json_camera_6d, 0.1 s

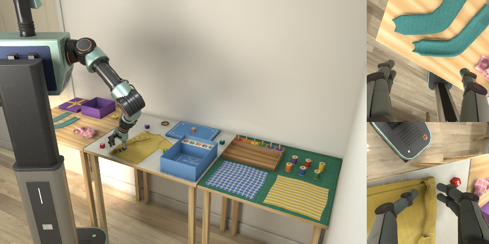R -380 142 1905, -39 68 62, -74 -63 23, 37, tips 0 -28 146, 12 25 146, -12 26 146. L -926 -83 2146, 0 90 44, 100 -1 3, 126, tips 0 75 145, 12 -74 147, -12 -74 147. Base. Camera 1819, 0 -90 -44
{"right": {"position": [-0.380, 0.142, 1.905], "rotation": [-0.550, 0.369, -0.749, -0.740, -0.631, 0.232], "gripper": 0.037, "thumb": [0.000, -0.028, 0.146], "index": [0.012, 0.025, 0.146], "middle": [-0.012, 0.026, 0.146]}, "left": {"position": [-0.926, -0.083, 2.146], "rotation": [-0.034, -0.439, 0.898, 0.999, -0.014, 0.031], "gripper": 0.126, "thumb": [0.000, 0.075, 0.145], "index": [0.012, -0.074, 0.147], "middle": [-0.012, -0.074, 0.147]}, "base": [0.000, 0.000, 0.000]}

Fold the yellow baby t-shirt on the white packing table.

{"right": {"position": [-0.358, 0.129, 1.896], "rotation": [-0.593, 0.346, -0.727, -0.734, -0.604, 0.311], "gripper": 0.038, "thumb": [0.000, -0.028, 0.146], "index": [0.012, 0.026, 0.146], "middle": [-0.012, 0.027, 0.146]}, "left": {"position": [-0.926, -0.083, 2.146], "rotation": [-0.034, -0.440, 0.898, 0.999, -0.015, 0.031], "gripper": 0.126, "thumb": [0.000, 0.075, 0.145], "index": [0.012, -0.074, 0.147], "middle": [-0.012, -0.074, 0.147]}, "base": [0.000, 0.000, 0.000]}
